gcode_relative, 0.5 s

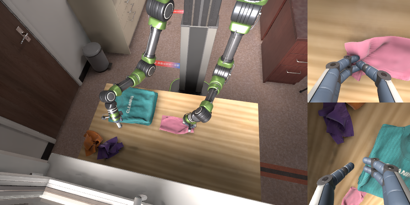R 635 -422 945, 7 0 -100, -86 -50 -6, 20, tips 0 -19 145, 12 18 147, -12 18 147. L 531 32 825, -1 4 -100, 0 -100 -4, 0, tips 0 2 144, 12 -7 146, -12 -2 144. Base. Camera 951 5 2022, -41 -19 -89, -21 97 -11

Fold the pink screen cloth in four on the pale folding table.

T1 G91 G1 X-0.3 Y-0.1 Z0.2 A0.0 B0.0 C0.0 S20.5
T2 G91 G1 X0.6 Y-26.0 Z28.7 A5.5 B0.1 C-0.1 S0.0
